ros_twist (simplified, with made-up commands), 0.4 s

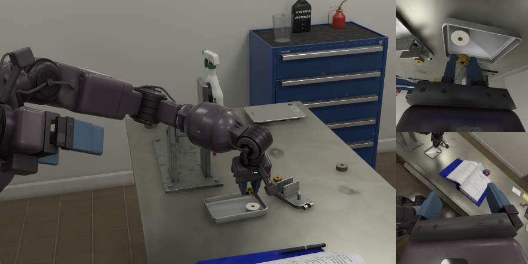R 497 -40 500, 21 85 -48, 92 -1 38, 94. L 403 623 80, -25 23 -94, -67 -74 -1, 25. Camera 1025 -474 800, -53 75 -40, 82 56 -4

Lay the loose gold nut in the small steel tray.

right_twist: {linear: {x: 0.000, y: 0.000, z: 0.000}, angular: {x: 0.00, y: 0.00, z: 0.00}}
right_gripper: {position: 0.094}
left_twist: {linear: {x: -0.093, y: -0.079, z: -0.019}, angular: {x: 0.00, y: 0.00, z: 0.00}}
left_gripper: {position: 0.015}
